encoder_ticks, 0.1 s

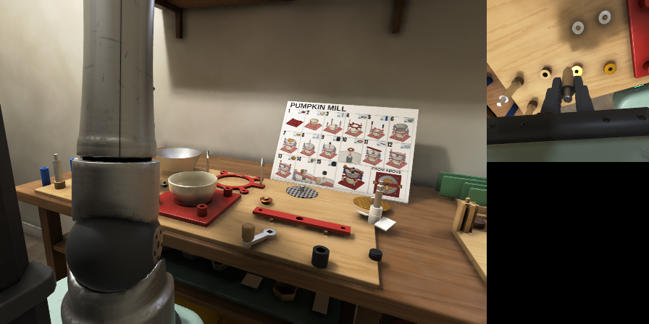R joints -24 12 24 100 -5 68 64, 368 325 957, 1 1 -100, -25 -97 -1, 17. Torso joints 358. Base. Camera -199 -274 1117, 89 37 -26, 39 -92 5
1771,2182,2317,3187,1992,2826,2775,17,358,0,0,2048

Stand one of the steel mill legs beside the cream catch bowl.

1827,2129,2293,3229,2018,2835,2689,0,358,0,0,2048
